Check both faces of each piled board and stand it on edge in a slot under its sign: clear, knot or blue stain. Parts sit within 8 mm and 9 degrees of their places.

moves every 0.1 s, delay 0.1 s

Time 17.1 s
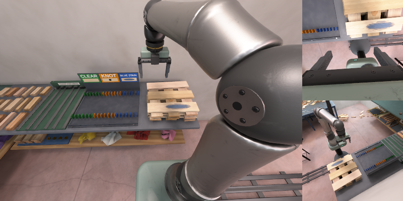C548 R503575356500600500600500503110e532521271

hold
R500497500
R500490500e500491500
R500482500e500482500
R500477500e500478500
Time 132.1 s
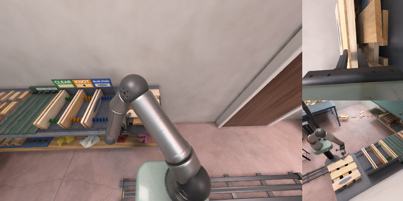C548 R460662359528538588501592460024e485559317

hold
R500500500
hold
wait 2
R500498500497500500500
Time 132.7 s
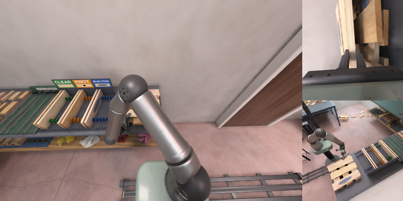C548 R461662360528537589501592461015e484560317

R500494501494500500500
R500489502490500500500
R499485503487499499500
R499482504484499499500
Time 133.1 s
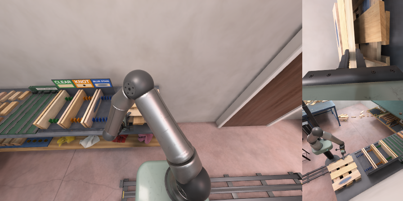C548 R460659360528547584500587451015e489555316

R498482504483499499500
R497484503484498499500
R496486502485497499500
R495488502486496499500
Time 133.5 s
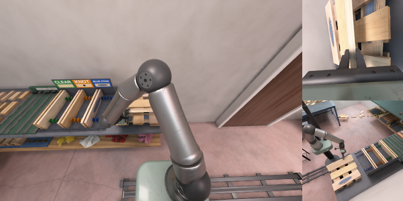C548 R460652361527565572502574433015e501545313

R495489501486496498500
R494490501486496498500
R493492501486495498500
R492493500486494498500
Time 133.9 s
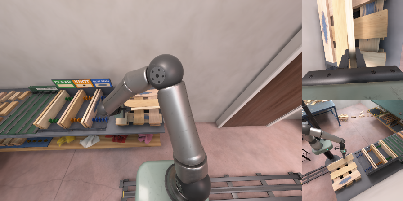C548 R457647362523580555509555417015e509541313

R492494500486494498500
R491495500485494497500
R489496499484494496500
R488497499484493496500
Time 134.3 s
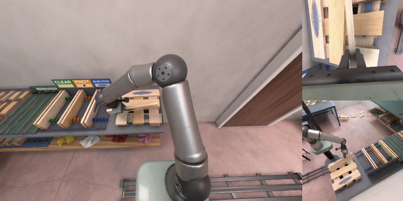C548 R453645362522590537518534408015e513543317

R488498500484493496500
R488499500485493495500
R488499500486494495500
R491499500489496496500
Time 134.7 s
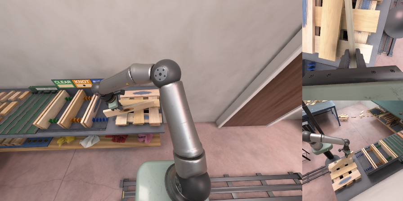C548 R447644362525595517530510405015e512551325

R495500501493498498500
R498500501497499499500
hold
hold
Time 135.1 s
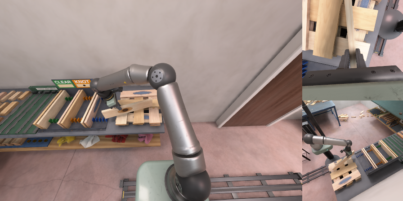C548 R445644362527596509533500405015e509556329

R500492500
R500486500
R500489500500500499500
hold
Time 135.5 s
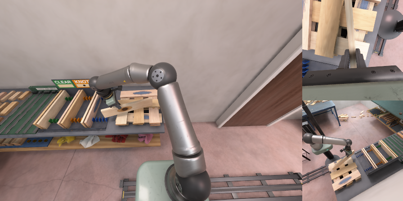C548 R445641362527596509532500405015e510555328

hold
R501499500
hold
hold
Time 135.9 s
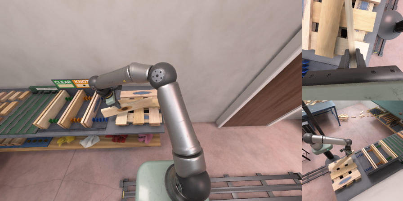C548 R445640362528596509533499405015e510555328

B500504500
B500516500
B500531500
B500544500
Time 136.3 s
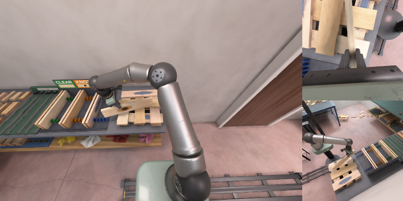C548 R445640362527596509533500405015e511555328

B500553500
B500555500
B500552500
B500543500
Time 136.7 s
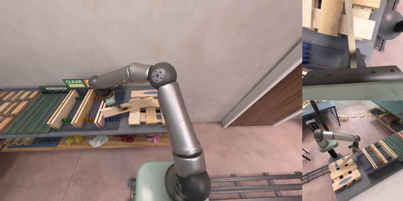C548 R446640362528596509533499405015e513555328

B500530500
B500515500
hold
hold
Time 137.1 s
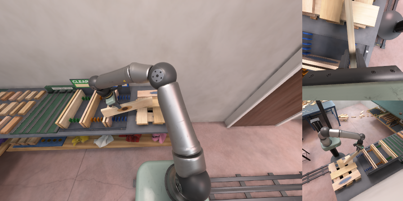C548 R446640362528596509533499405015e510555328

hold
hold
hold
R496498501500498500500
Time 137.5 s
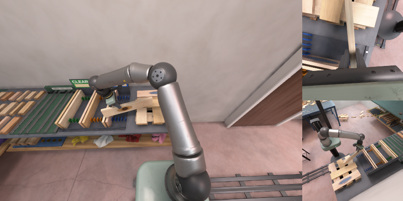C548 R445640362528596509533499405015e510555328

R490498503500494500500
R480497504500489500500
R472496504500486500500
R466497503500484500500
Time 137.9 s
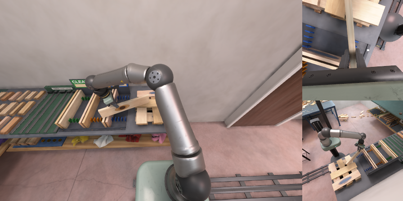C548 R439639363526596512544499410015e507557328

R464498501499482501500
R463498500499482501500
R464499499500482501500
R465500499501482501500
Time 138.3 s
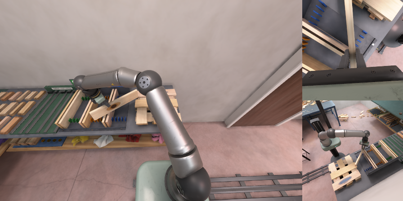C548 R423638364521596517566499425015e497563329

R466499500501482501500
R467500500501482501500
R467500501501482501500
R469500502501482501500
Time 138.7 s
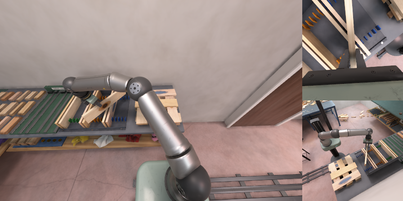C548 R410639364515596522583500444015e488569328

R470501503501482501500
R472501505501482502500
R473502507502483502500
R475502509502483502500
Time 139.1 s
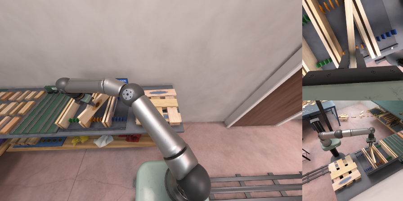C548 R397639366506596526595503469015e480576326

R476504511502482503500
R480509513502483504500
R485516515502485503500
R491528512501491502500
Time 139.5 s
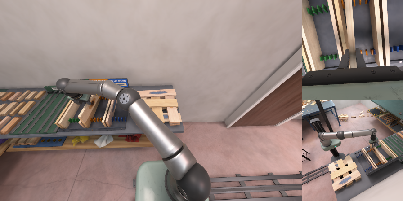C548 R386643371493596528600508498015e476582326

R496537509
R500536506
R501529504
R501523503
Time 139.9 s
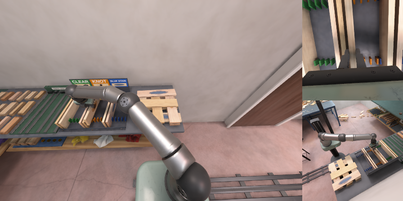C548 R384658375490596528600509503015e475591328

R500519502
R499515501501500498500
R498511500501500497500
R499509499
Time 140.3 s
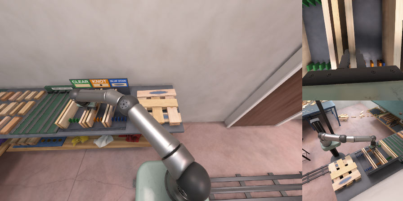C548 R384666376492596528600507503015e473596328

R499505500501500499500
R500501500500500499500
hold
R500502500
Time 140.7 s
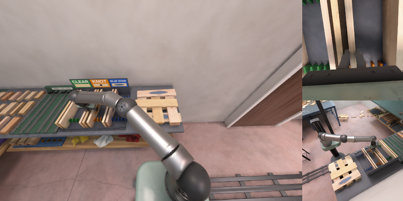C548 R384667376494596529600505503015e471598327

hold
R500502500500500500510
R500502500500500500506
hold
R500497500
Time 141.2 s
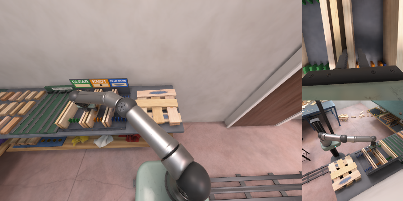C548 R384668376494596529600505503024e471599327

R500493500
R500484500
R500476500
R500476500
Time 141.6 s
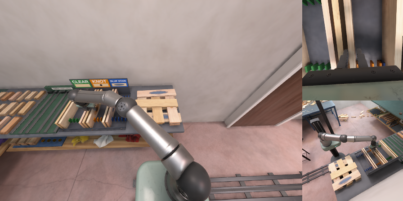C548 R384665376494596529600505503021e471597327

R499482500
R499491500
R500497500
hold
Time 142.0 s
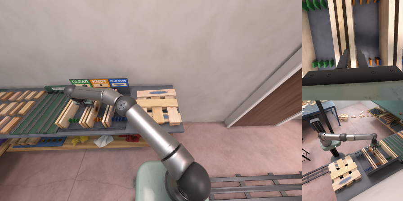C548 R383657376494596529600505503021e471594326

hold
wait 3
R501500499
hold
hold
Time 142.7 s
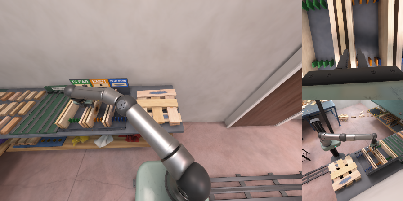C548 R384657375494596529600505503021e471593326

hold
B500498500
B500490500
B500477500
B500467500
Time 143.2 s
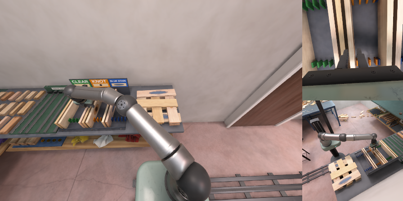C548 R384657375494596529600505503021e472593326

B500469500
B500482500
hold
hold
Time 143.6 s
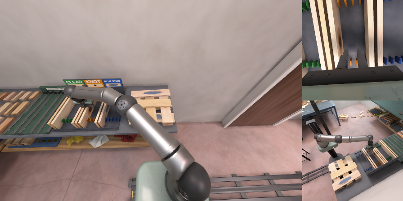C548 R383656375494596529600506503021e471593326

hold
hold
hold
R502499500501501501540
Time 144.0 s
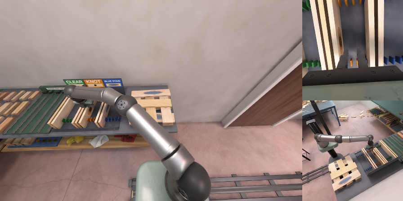C548 R384657375494596529600505503021e471593326

R504499501501503502540
R509498502502506504540
R513497502504508506540
R516495502505510508533
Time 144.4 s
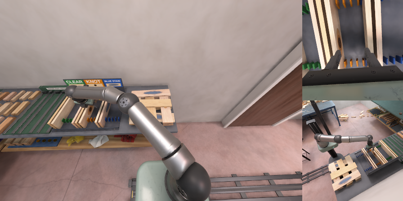C548 R386656376492595531600509499063e475590328

R518496502505511509500
R519497502504510508500
R520497501504510508500
R520497501505510508500
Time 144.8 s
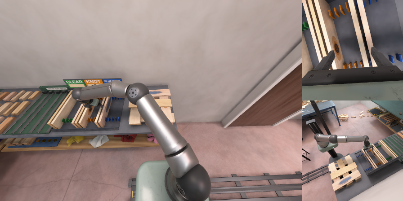C548 R393655377486591540596521485096e486579332

R520497501505510508500
R520497501504510508500
R521498501504509508500
R521498500504509508500
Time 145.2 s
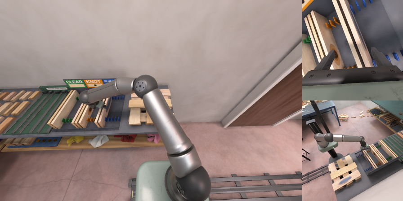C548 R402653377482585549590535472096e495569332

R521498500504509508500
R519498500504508508500
R520499501503508507500
R520499501503508507500
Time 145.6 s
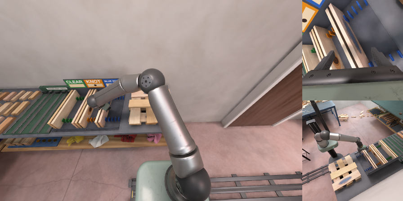C548 R411652377478580557580547464096e501561329

R520498501504508507500
R520498500505508507500
R520498500505508507500
R521499500504508507500
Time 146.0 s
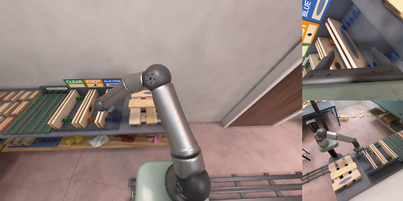C548 R420652377477573564570558458096e505555326

R523499500504508507500
R524498500505508508500
R525499500506509508500
R527499500506509508500e511498502
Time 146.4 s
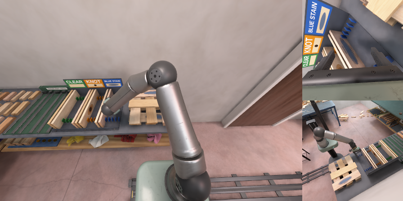C548 R430651377477566572557568455096e509551324

R528499500506509508500
R530498500507509509500
R532498499508510510500
R536499499509511510500
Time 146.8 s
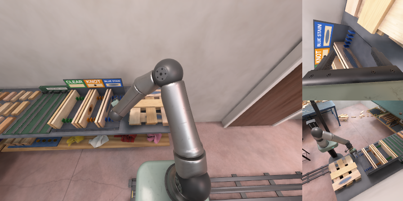C548 R442651377480556581542579456096e514550325

R539500499510511510500
R541500499510511511500
R543499499511510511500e509510511
R544499498512509510500e509513514
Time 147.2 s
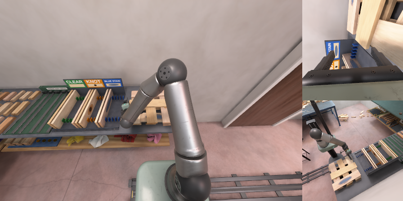C548 R459650376486541590521590463096e518551327

R544501498512509509500e507516515
R539502498511507507500
R530502498508504505500
R519502498505502503500
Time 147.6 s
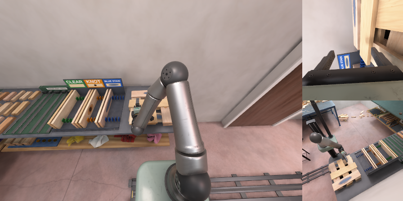C548 R478650375493523597504597478096e521557333

R510501499503501502500
R504501500
hold
hold
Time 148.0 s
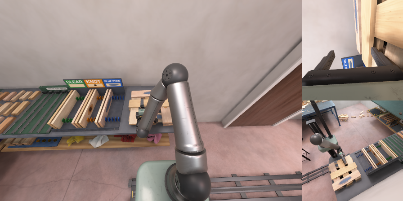C548 R483651375494517598500599483096e523559335

hold
hold
hold
R499500500
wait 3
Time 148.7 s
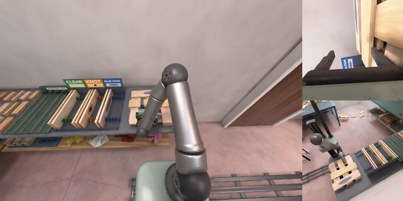C548 R483651375494517598501598483096e522560335

R500504501
R500508504
R500515511
R499520518
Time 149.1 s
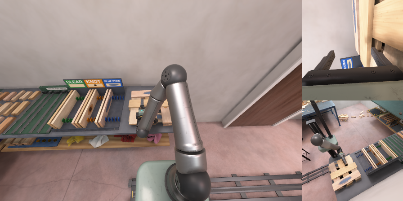C548 R483653375494517598501598483096e522561336

R499515523
R498506524
R499501521
R499501516
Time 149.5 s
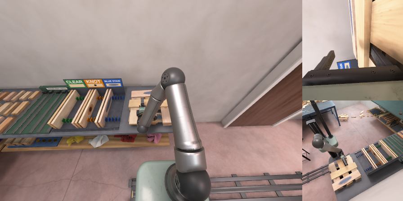C548 R483659386494517598501599483096e522567340

R500500510
R500499505
R499500503
R499500501
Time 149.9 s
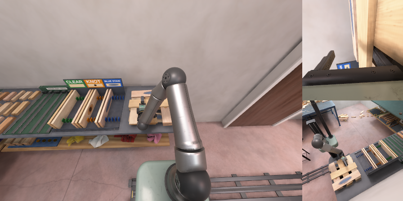C548 R483659390494517598501598483096e524567340

hold
R500499500500500500460
R500500500
hold
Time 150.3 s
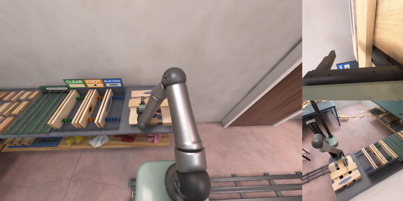C548 R482659390494517598501598483076e524567340

hold
R500500500499502500489
R501501500496507499500
R502503500492511497489
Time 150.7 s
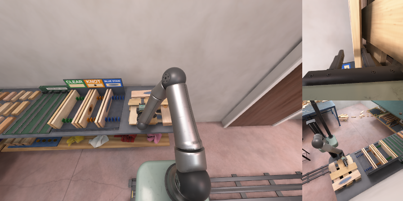C548 R483659390497519598500598481045e523567340

R502504499490514496500
R502505499490514495489
R501505499490514495500
R501504499491513495500
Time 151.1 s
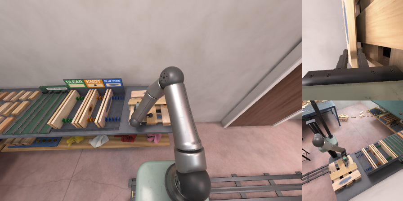C548 R484661390518532593501594467024e521565338

R500502499494508497500
R500501499
hold
R500500500501500500476
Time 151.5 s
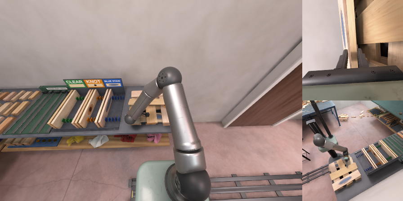C548 R484662389528538588501592460024e518565338

hold
hold
hold
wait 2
R500498500497500500500
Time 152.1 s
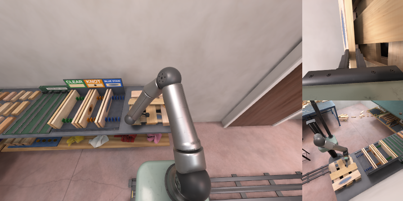C548 R484662390528537588501592461015e518565338

R500495501494500500500
R500490501491500499500
R499485502488499499500
R497483501485499499500e519478486
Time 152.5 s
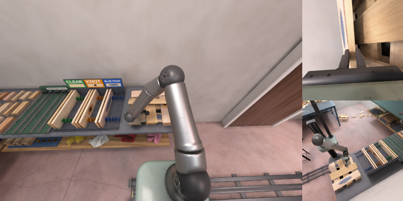C548 R484660390528543586500589455015e521561336

R496482498484499499500e518480487
R494484496484498499500
R492485494485497499500
R490487492486497499500
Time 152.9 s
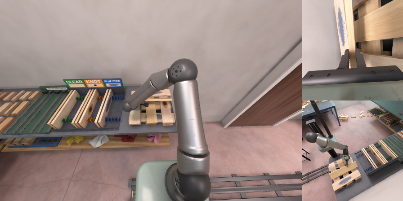C548 R482653389527564572502575433015e528552330

R488489489486496499500
R486490487485495498500
R484491485484495498500
R480492481484494498500
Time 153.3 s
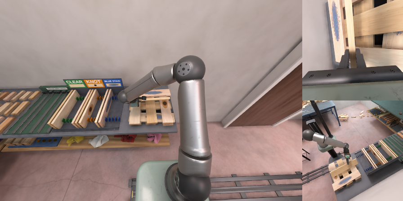C548 R477648384524578557508558419015e531548327

R479493478484494497500
R477495477484493497500
R475496476484493496500
R475497476485493496500e488515512
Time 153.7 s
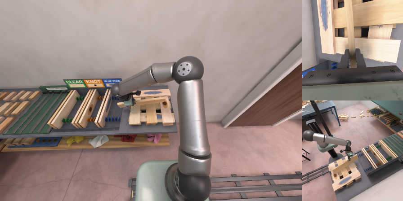C548 R467645375522590538517535408015e530550328

R475498477485493496500
R477499480485494496500
R480499483486495495500
R486499488490496496500
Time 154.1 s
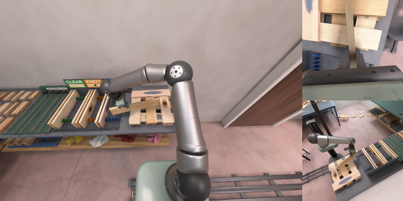C548 R456644365525595519528511405015e524557333

R492500494494497498500
R497500498497499499500
hold
R500499500
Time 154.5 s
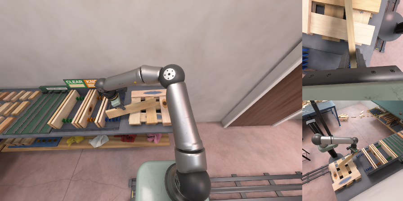C548 R452644362527596509532500405015e520561336

hold
R500498500
R500492500
R500486500
R500490500
